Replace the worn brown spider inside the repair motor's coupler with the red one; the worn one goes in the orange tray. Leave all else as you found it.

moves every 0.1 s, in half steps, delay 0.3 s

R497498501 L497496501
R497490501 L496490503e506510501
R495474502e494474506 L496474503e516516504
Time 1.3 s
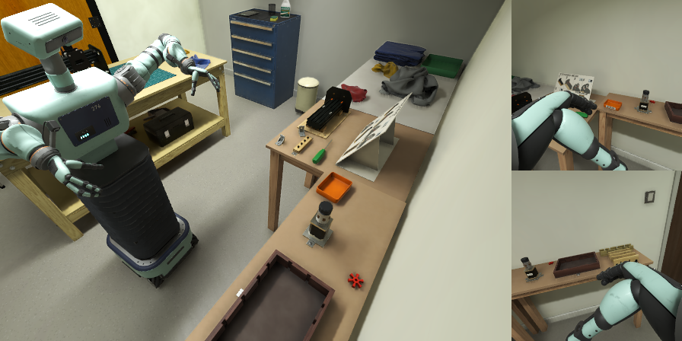C544 R392619366573562529535503406081t513490603i518589604m503590605e291581335 L451609475517566427402514489081t513510603i518411604m503411605e392593573

R495458502e492454510 L496458503499500497500e521508503
R496452503498500499500e496444511 L496454503e521494500
R499460502e499446511 L497460501e520488497
R500476500500500500500e503462506 L498474499502500501500e521496495
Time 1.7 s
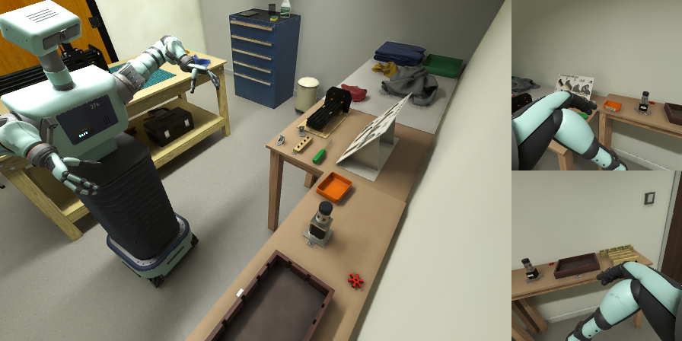C544 R392615366573562529535503406081t513490603i518589604m503590605e290579336 L451605475517566427402514489081t513510603i518411604m503411605e394595573

R502492496502500501500e504484502 L502490496e517512493
Le509510496
hold
hold
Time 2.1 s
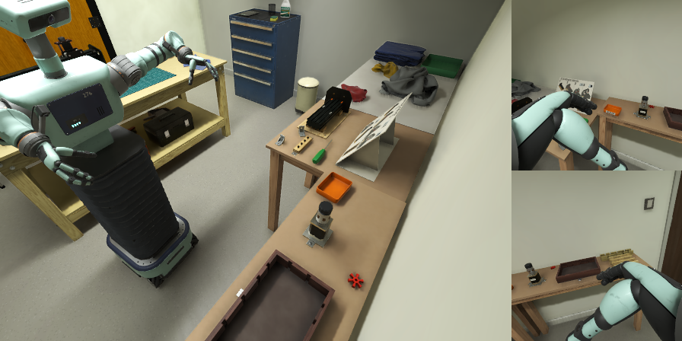C544 R392608367573562529535503406081t513490603i518589604m503590605e290568338 L451598476518566427402514489081t513510603i518411604m503411605e398594573

hold
hold
B505502500
B512504499
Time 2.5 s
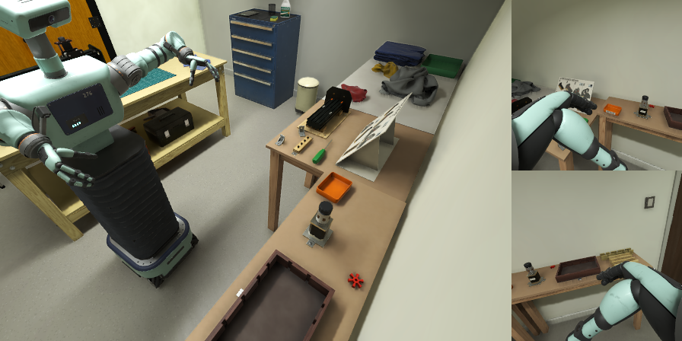C544 R392609366573562530535503406081t513490603i518589604m503590605e290567338 L451598475517566427402514489081t513510603i518411604m503411605e399595572

B520506497
B528509496
B536512496
B542514496
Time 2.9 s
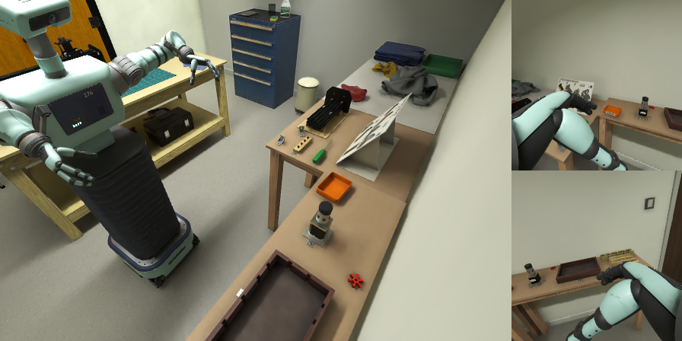C544 R394608366573561529535503406081t513490603i518589604m503590605e292567337 L453598475518566427402514489081t513510603i518411604m503411605e402595572

B548515495
B553517494
B557518494
B561519493
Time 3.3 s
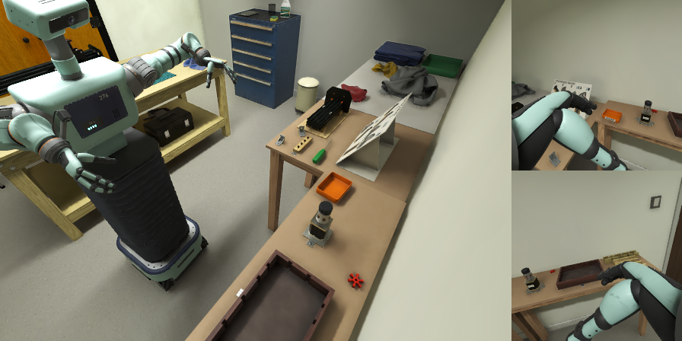C544 R411608360573562528534503406081t513490603i518589604m503590605e306567333 L472598468516566427401514491081t513510603i518411604m503411605e418595566

B564520493
B565521493
B566522493
B565521492
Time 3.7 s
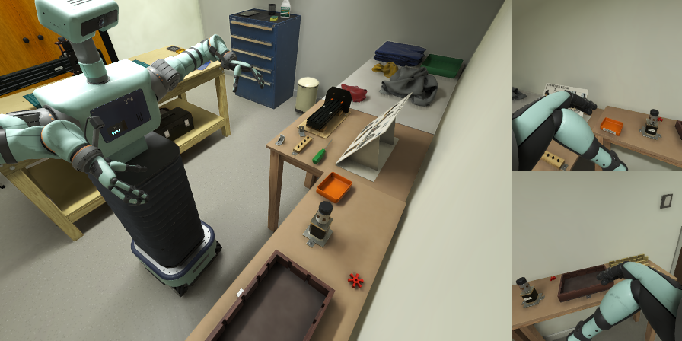C544 R435608350574562527532503405081t513490603i518589604m503590605e329567327 L498598457515566427401514493081t513510603i518411604m503411605e446595557

B564520493
L493496501500500500500 B561520493
B558519493
B553517494
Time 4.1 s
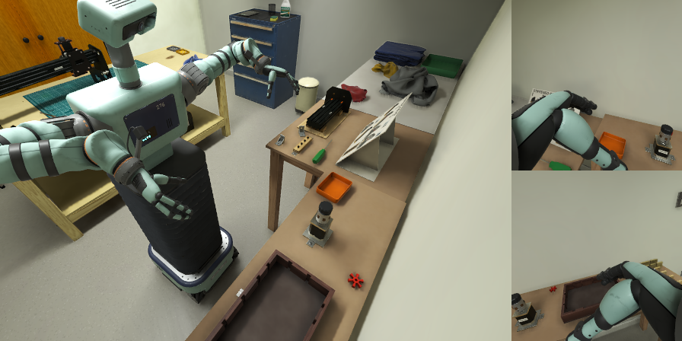C544 R462609339574562525530503405081t513490603i518589604m503590605e355567318 L528598445513566426401514495081t513510603i518411604m503411605e477595546

B548515495
L495494502 B542513496
B536512496
B528509497
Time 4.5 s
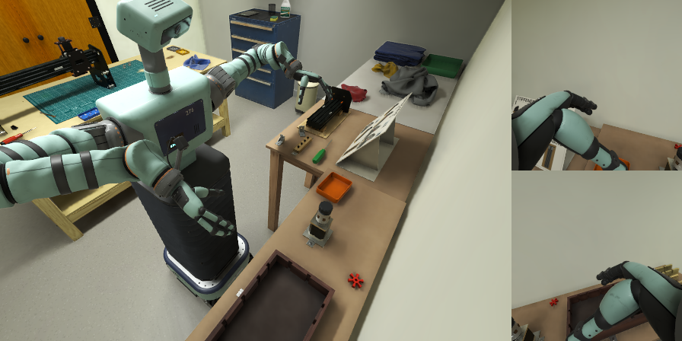C544 R486609329575562524528503404081t513490603i518589604m503590605e378567310 L553599434511566426401513497081t513510603i518411604m503411605e505595536

B521507498
B513504498
hold
hold
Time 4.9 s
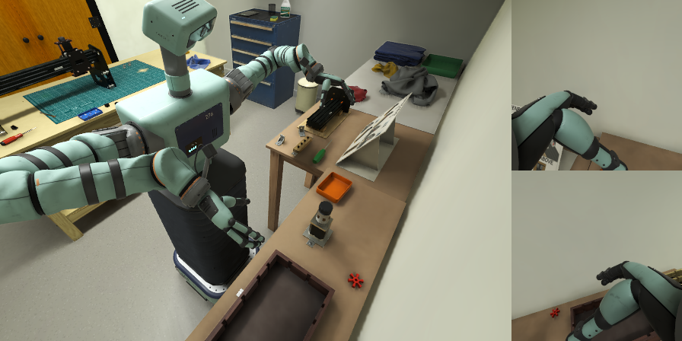C544 R499609323575562523527503404081t513490603i518589604m503590605e393567305 L568598427511566426401513498081t513510603i518411604m503411605e522596529

hold
hold
hold
hold
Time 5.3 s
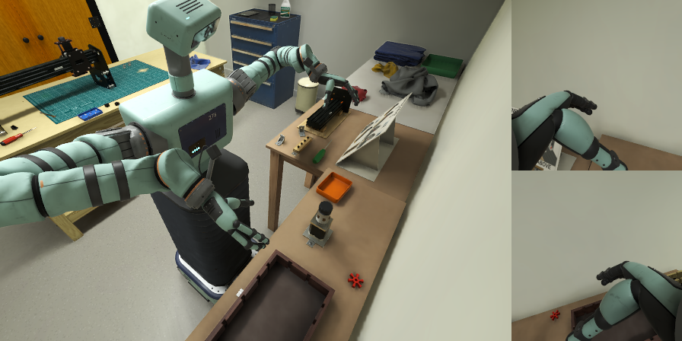C544 R500608323575562523526503404081t513490603i518589604m503590605e395567304 L569598426511566426401514498081t513510603i518411604m503411605e526596527

hold
hold
hold
hold
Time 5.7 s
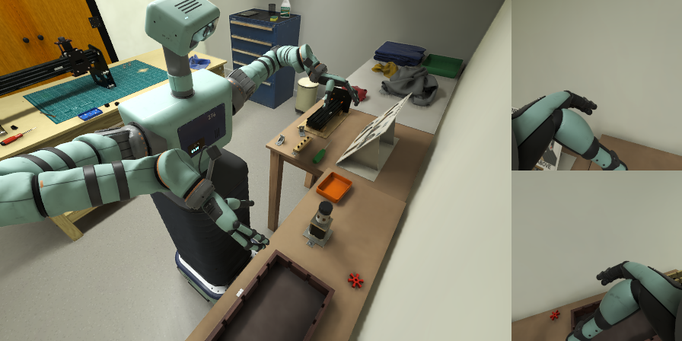C544 R500609322575562523526503404081t513490603i518589604m503590605e396567304 L569598426510566426401514498081t513510603i518411604m503411605e526595527

hold
Li499500500m500506500
Li498500500m500528495
Li496500500m501547477
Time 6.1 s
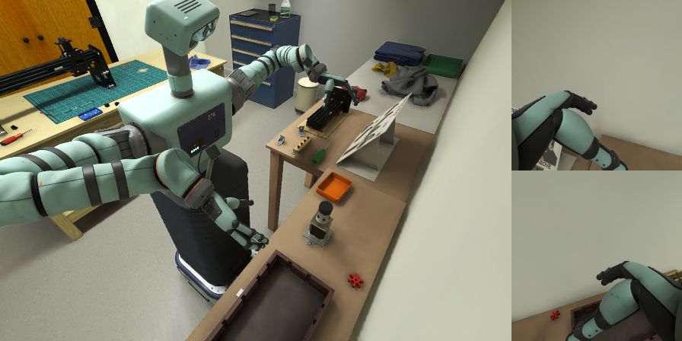C544 R500608323575562523526503404081t513490603i518589604m503590605e396567304 L569598426511566426401514498081t513510603i518411604m503411605e526595527

Li496500500m502544463
Lm503526466
hold
Lm500502493
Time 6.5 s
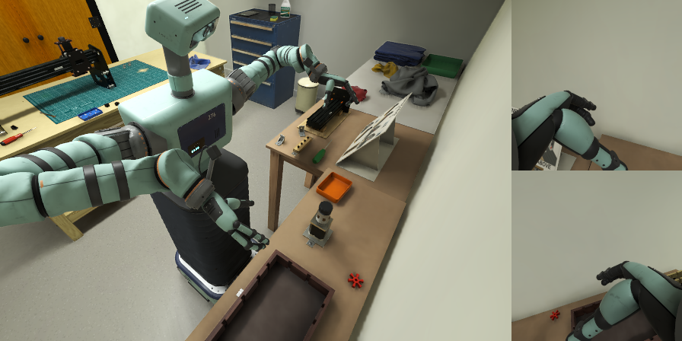C544 R500608323575562523526503404081t513490603i518589604m503590605e396567304 L569598426511566426401514498068t513510603i515411604m502448593e526595527

Lm500501495
R496498500t500502501i500498501m500497500 Lt500498501i500503501m500500496
R489500492499500502500t500508501i500492501m500492500 Lt500492501i500509501
R480504482498500504500t500511501i500489501m500488500e477500505 Lt500488501i500512501
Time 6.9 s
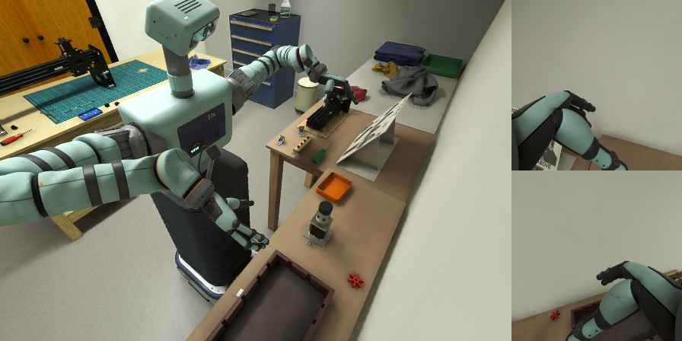C544 R500608322575562523526503404081t513490603i518589604m503590605e396567304 L569598426511566426401514498060t513511603i513412604m505464566e526595527

R463510468497498505500t500512500i500488500m500488500e452500513 Lt500488501i500511500
R451514460496498507500t500504500i500498500m500499500
R465510472497498505500t500510501i500495501m500497500 Lt500494499i500499499e510520494
Rt500503500i500498500m500498500 Lt500497498i500502499e519540490
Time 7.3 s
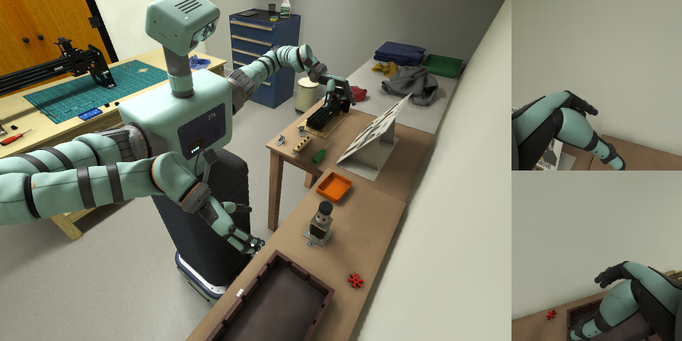C544 R497610320574564522527503404069t513498605i518579606m503580605e393568304 L569598426510566426401514498047t513503604i513423607m505463563e526595527

Rt500504500m500495500 Lt500503500i500504500e523542487
Ri500499499m500495500 Lt500491500i500517499m500500498e521544482
Rt500505500i500498500m500498500 Lt500499500i500501500m499500500e524554481
Rt501518498i500489500m500494499 Lt500487499i500510499m500500499e525554475
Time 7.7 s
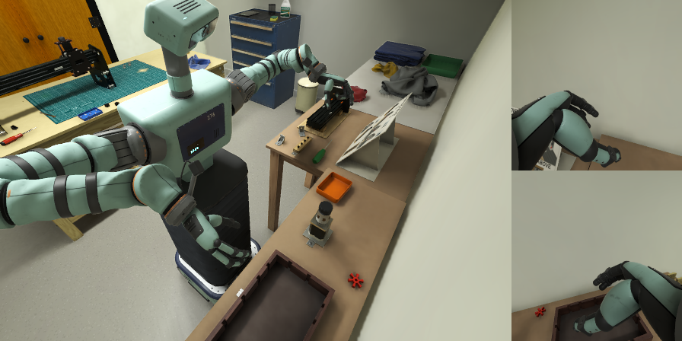C544 R491612315572566522528502404057t513506605i518574606m503576605e384570306 L569598426511566426401514498037t513495605i513427605m505463563e528600526

R481506489500498500500t500499500i500499500m500499500 Lt500501499i500493500m500500501e520544479
R451520469500494500500
R433536464503488499500 L497500496
R436540476507482492500m500501500e417558530 L496506491503502499500
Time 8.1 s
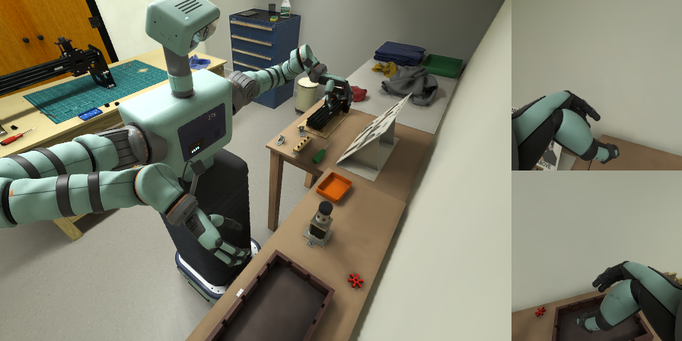C544 R492612315572566522528502404042t513515604i518568606m504571605e384570306 L569598426511566426401514498026t513489605i513436605m505463562e533611521

R453542495509478487500e434562525 L499518481503506499500
R477538517512476482500e459550516 L504532468504510502500
R496534520512480479500 L507544458505514503500
R511530513510486482500 L507552454506516501500
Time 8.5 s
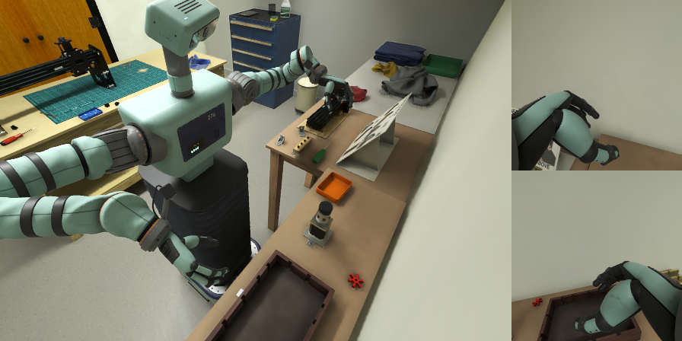C544 R479620309571562532538504408053t513507605i518572605m504572605e368579311 L569600424509567426401514500033t513492604i513430605m505463562e535613520

R522532501508496489500 L506554451508516502500
R532538483511506497500 L505550450508516502500
R540542472510514503500e545538459 L504546452506514501500
R547538476507514508500e548566458 L503544456506514501500
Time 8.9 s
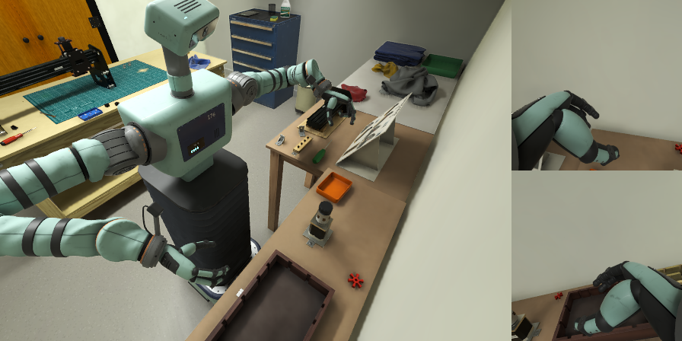C544 R479628312574549546550504414054t513506605i518572605m503572605e363588312 L570611414501570429401512511033t513492604i513430605m505463562e538613517

R555534487507512513500e555584462 L503540461504514502500
R565532501507508515500 L504542459504514502500
R579528523505502516500 L504548455506514501500
R588520539502496517500 L505554450508516502500
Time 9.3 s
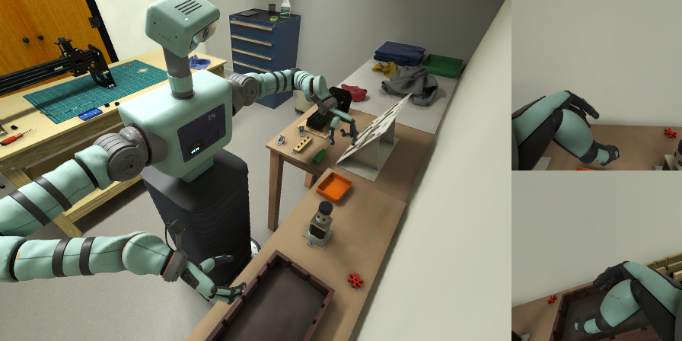C544 R489637307577548542542512410054t513506605i518572605m503572605e372598304 L571622404492574433403510523033t513492604i513430605m505463562e544613511

R592510553498492517500 L505554448508516502500
R586498563494488515500 L504554447506516501500
R580488571491488513500 L503554449506516501500
R572480576486486513500 L503554449506516501500
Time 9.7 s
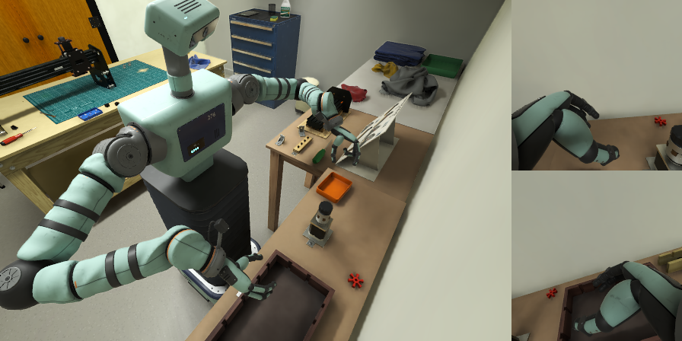C544 R507643312570556544540520411054t513506605i518572605m503572605e392616297 L572634393483577439406507534033t513492604i513430605m505463562e549621501

R567472582483486511500 L503554449506516501500
R561466584480486512500e623480513 L504550452506516501500
R555462587476484510500e621468521 L503544456505514503500
R548460583476486507500 L502534467504510502500
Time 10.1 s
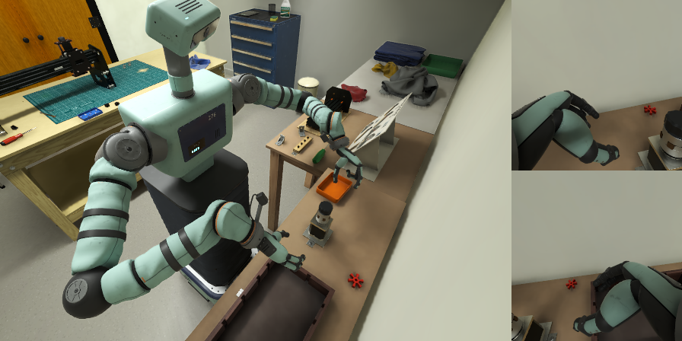C544 R525642328559567545547517414054t513506605i518572605m503572605e420623295 L573647381475580445411504546033t513492604i513430605m505463562e552629490

R538462576477488505500 L500522479503506499500
R526468560482490504500 L497510489503504499500
R517478539489492503500 L497500496
R507486520495496502500
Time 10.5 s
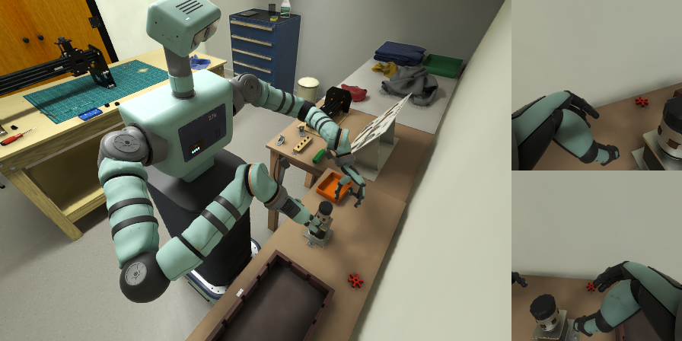C544 R537635347549578538556506417054t513506605i518572605m503572605e446618299 L574656373469581451416500554033t513492604i513430605m505463562e554634480

R501492507498498499500
hold
hold
hold
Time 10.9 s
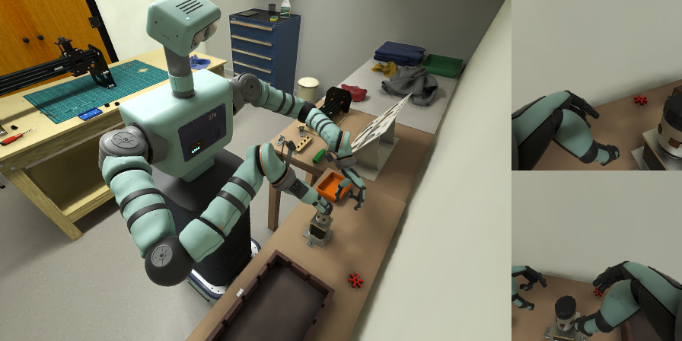C544 R541631354546582534559500420054t513506605i518572605m503572605e458613304 L574657372468582452417500555033t513492604i513430605m505463562e554635478

hold
R494496499 L496494500
R494494499 L496492500
hold
hold
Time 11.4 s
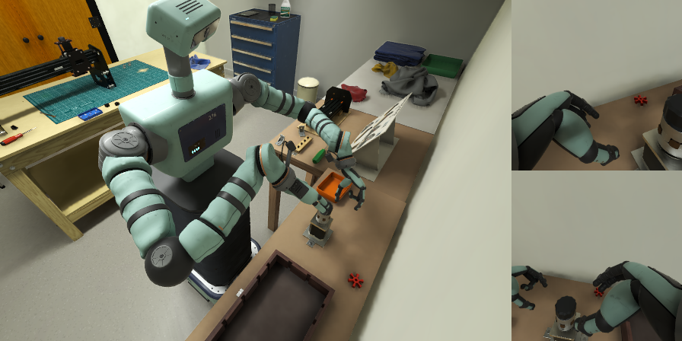C544 R541631354546582534560500420054t513506605i518572605m503572605e458613304 L574657372468582452417500555033t513492604i513430605m505463562e554635478

R497498501
hold
R504502505
R513510509
R525522516
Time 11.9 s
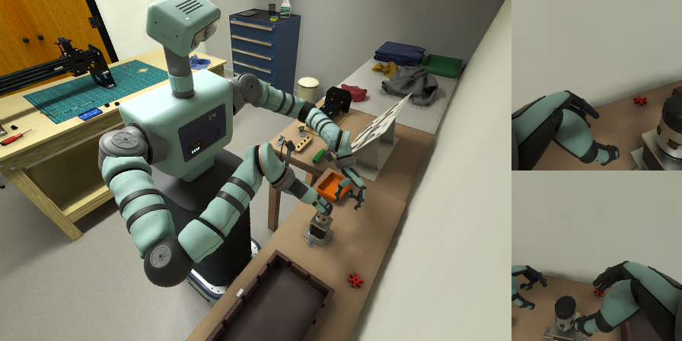C544 R540631354546582534560500420054t513506605i518572605m503572605e458612304 L574657372468582452417500555033t513492604i513430605m505463562e554635478

R536532522 L497498501
R538538523
R532540520
R518536512
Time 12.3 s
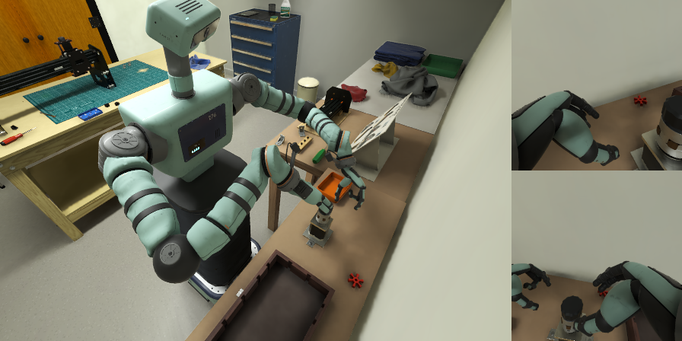C544 R545635357546582534560500420054t513506605i518572605m503572605e460615307 L574657372468582452417500555033t513492604i513430605m505463562e554635478

R504532505
R497524501
R496514500
R497506501
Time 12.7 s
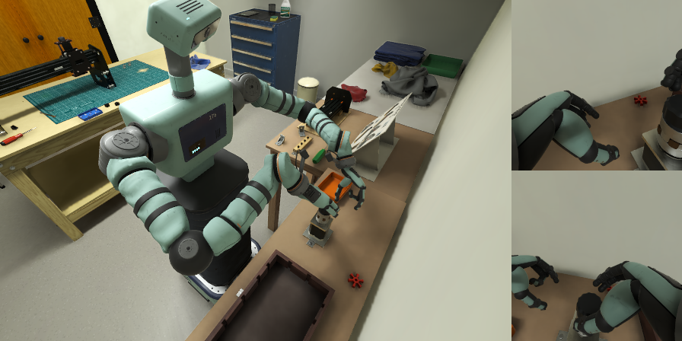C544 R552644360546582534560500420054t513506605i518572605m503572605e465620312 L574657372468582452417500555033t513492604i513430605m505463562e554635478

hold
hold
hold
R497498496t500502500i500498500m500498500
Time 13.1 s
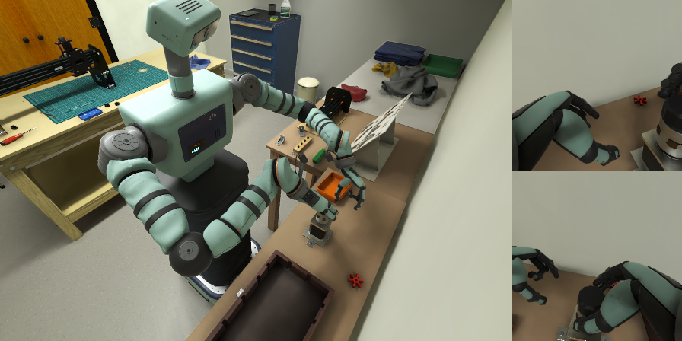C544 R552647360546582534560500420054t513506605i518572605m503572605e464623313 L574657372468582452417500555033t513492604i513430605m505463562e554635478

R496498495t500504500i500495500m500495500
hold
Rt500504500i500495500m500495500
Rt500504500i500495500m500495500
Rt500504500i500495500m500495500
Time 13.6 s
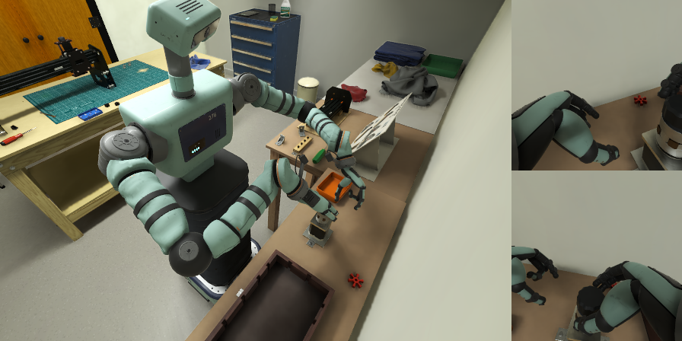C544 R552648360546582534560500420051t513508605i518571605m504570605e464623313 L574657372468582452417500555033t513492604i513430605m505463562e554635478

Rt500504500i500495500m500495500
Rt500504500i500499500m500495500
Rt500504500i500501500m500501500
R497496501t500506499i500495499m500498499
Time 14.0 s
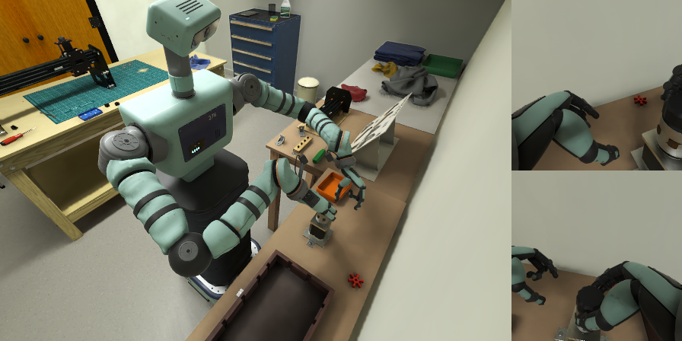C544 R552647360546582534560500420040t513512605i518565605m504564605e464623313 L574657372468582452417500555033t513492604i513430605m505463562e554635478

R497494501t501518496i500487497m500494498e503492499
R497488501t502529491i499479494m500488496
R498480499t503531490i499478494m500488496
R496472500t504531489i499477493m501487496
R496470500t505532489i500478494
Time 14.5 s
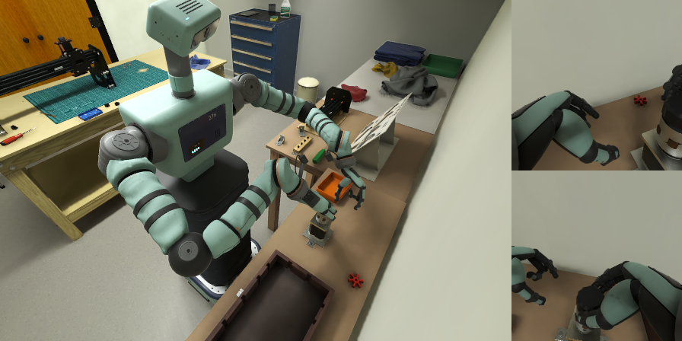C544 R552647360546582534560500420036t513515605i518563605m503563605e464622313 L574657372468582452417500555033t513492604i513430605m505463562e554635478

R496468500
R496474500
R496486500
R496492498
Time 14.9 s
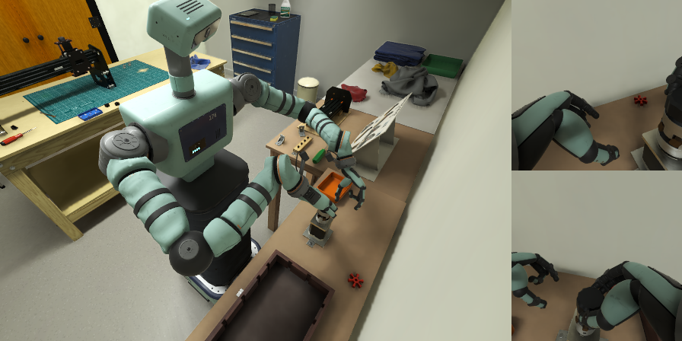C544 R552644360546582534560500420034t511516605i517562605m503562605e465620312 L574657372468582452417500555033t513492604i513430605m505463562e554635478

hold
hold
hold
R491496488t504530490i499480494m500489497
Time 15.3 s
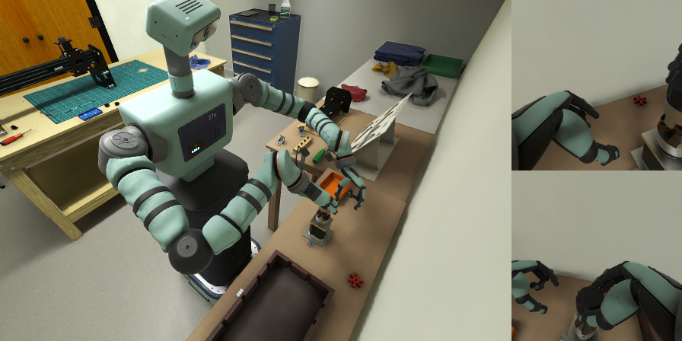C544 R552640360546582534560500420034t513516605i518562605m504562605e465618312 L574657372468582452417500555033t513492604i513430605m505463562e554635478

R484496475t504527492i499482495m500490497 L496496500
R474496456t503524493i499483496m500491498 L490492497498500499500
R466496438500502500500t503523494i499485496 L482486495497502496500
R463496430t502521494m500492498e442492459 L465474490495508493500
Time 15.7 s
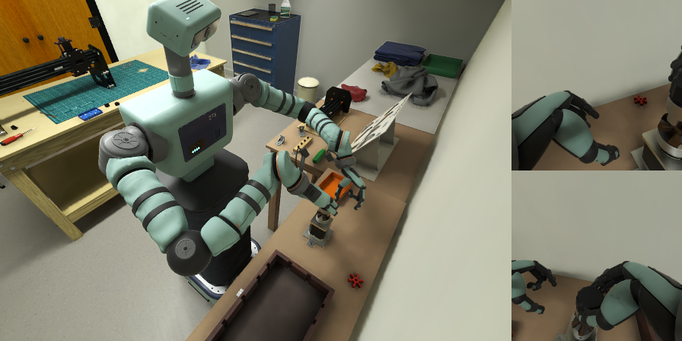C544 R551640358546582534560500420034t513516605i518562605m504562605e464618311 L574657372468582452417500555033t513492604i513430605m505463562e554635478

R465496435t502521495i499486497e443488462 L444464485491512491500
R472494451t502520495m500493498 L432462479491512488500
R481496469i499487497 L429468472492512489500
R490496485t502519495 L438486468495508493500
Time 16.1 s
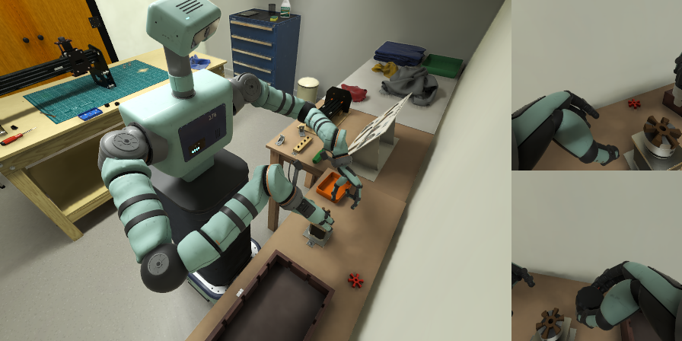C544 R544640345546582534559500419034t514515605i518562605m504562605e454618304 L568653370470582451419505558033t513492604i513430605m505463562e554635478

L452508467497504496500
R500498500 L471522477498502499500
Rt501519496 L488528489
L497522496
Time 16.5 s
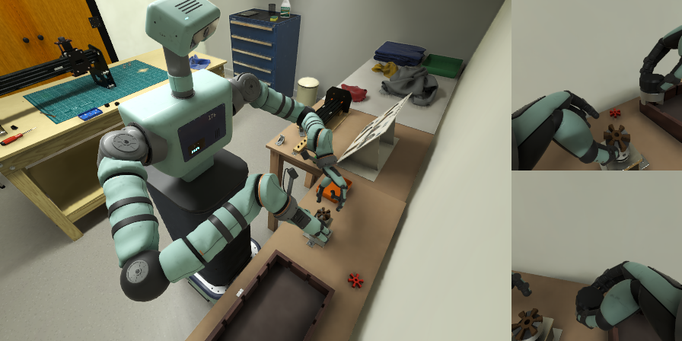C544 R541640339546582534559500419034t514515604i518562605m504562605e447617300 L555649364472581449424514563033t513492604i513430605m505463562e553638473

L500512500
Ri499488497 L499504502
L499500502
R497496501
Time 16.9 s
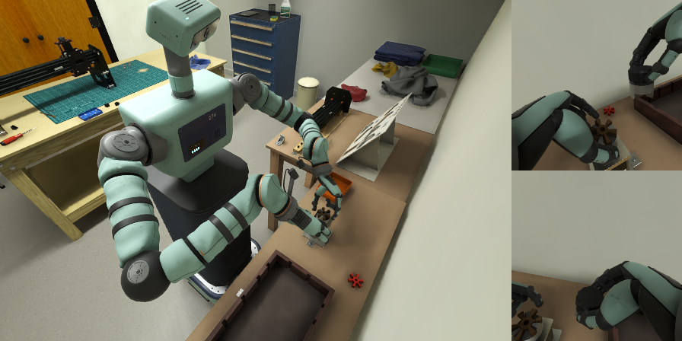C544 R541640339546582534559500419034t514515604i518562605m504561605e447617300 L552655361472581449424514564033t513492604i513430605m505463562e551643470

hold
Lt500496500i500503500
Lt500494500i500505500
L499498502i500505500
Lt500495500i500505500
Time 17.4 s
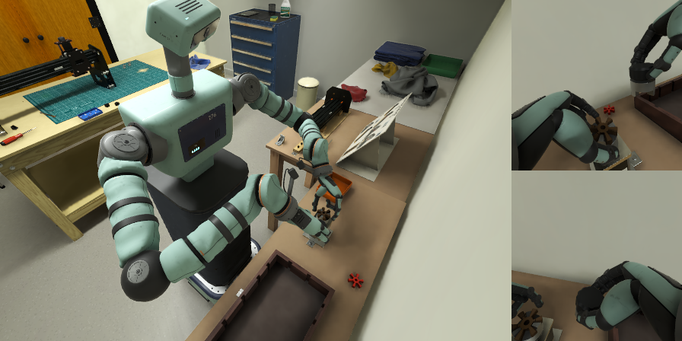C544 R541640339546582534559500419034t514515604i517562605m503561605e447617300 L553655361472581449424514564033t513492604i513430605m505463562e551643470

Lt500496500i500505500
Lt500501500i500505500
Lt500490499i501510499m500500499
Lt501477495i502522494m500500497
Lt503467490i504530489
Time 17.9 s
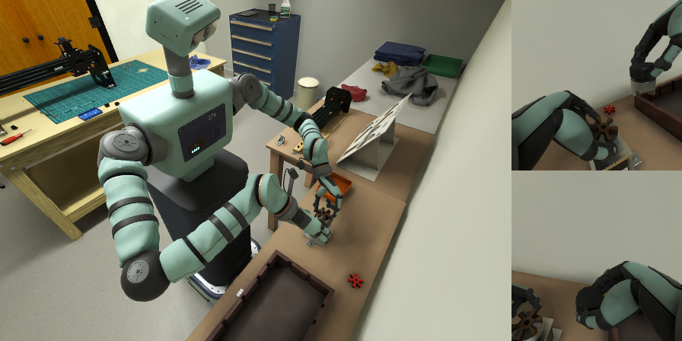C544 R541640339546582534559500419034t514515604i517562605m503561605e447617300 L553655361472581449424514564025t513487604i513436605m505463562e550643471

Lm500500497
Rt500519496i500488498 Lt503467489i502531488m500500497
L496490500
L494484499498502499500t502467489m500500497
L494474499
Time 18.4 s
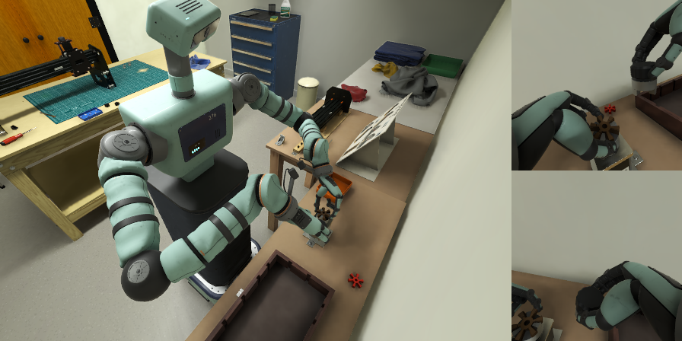C544 R541640339546582534559500419034t514515604i517562605m503561605e447617300 L553656361472581449424514563022t514485604i521438605m505463559e550643471

L495464502
L497460505498498499500t503467489m500500498
L503464515498494499500
L511482529499486502500
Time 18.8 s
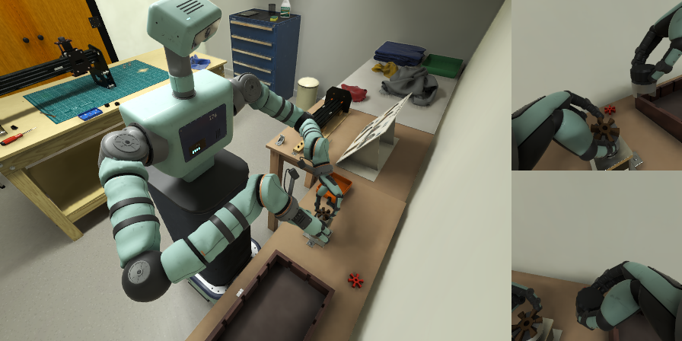C544 R542640339546582534559500419035t512515604i518562605m503561605e447617300 L553654361472581449424513563022t512486605i519439605m505463556e551643471

L521496541500476504500t510468489m500499498
L525502550497470505500
L527506556497466505500
L526506557497464505500t511468489
